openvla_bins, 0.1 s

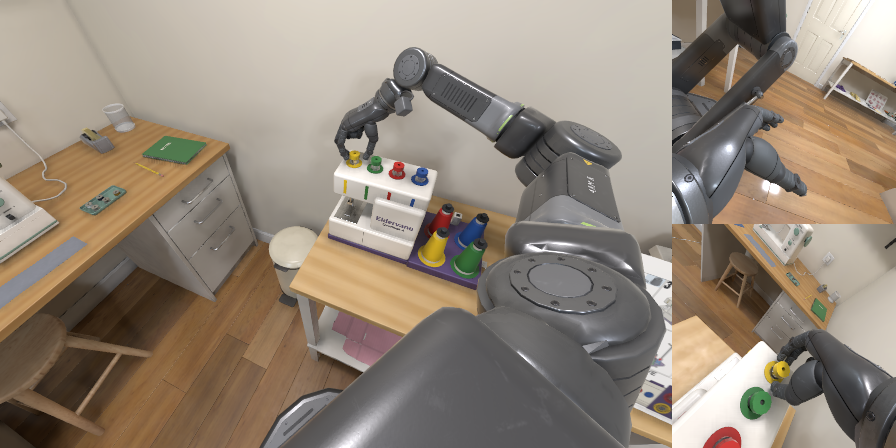R 51 -176 671, 0 65 76, -99 -13 11, 33, tips 15 23 124, 24 70 125, 6 71 125, -10 42 64, -21 39 57. L -227 832 444, 11 97 -21, -99 10 -6, 96, tips 15 12 123, 21 -106 124, 4 -106 125, -13 -107 122, -28 -104 102. Base. Head -37 49. Camera 1419, 1 -65 -76

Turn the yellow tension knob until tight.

128 128 128 128 111 109 86 128 128 128 128 128 128 128 128 128 128 128 128 128 128 129 128 128 128 128 128 128 255 128 128 128 128 128 128 128 128 128 128 128 128 128 128 128 128 128 128 128 128
